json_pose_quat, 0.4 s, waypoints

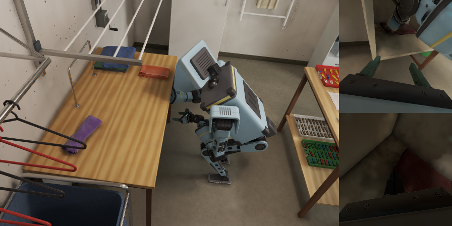R 723 -187 466, 74 11 -66, 56 -65 52, 2. L 435 -110 486, 82 -43 -39, -47 -88 -2, 80. Base. Camera 400 1460 1994, 5 -73 -69, -99 -12 6
{"right": {"position": [0.723, -0.187, 0.466], "rotation": [0.127, 0.819, 0.401, 0.390], "gripper": 0.002}, "left": {"position": [0.435, -0.110, 0.486], "rotation": [0.126, 0.808, -0.208, 0.537], "gripper": 0.080}, "base": [0.000, 0.000, 0.000]}

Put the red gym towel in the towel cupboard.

{"right": {"position": [0.723, -0.186, 0.464], "gripper": 0.000}, "base": [-0.001, 0.000, 0.000]}
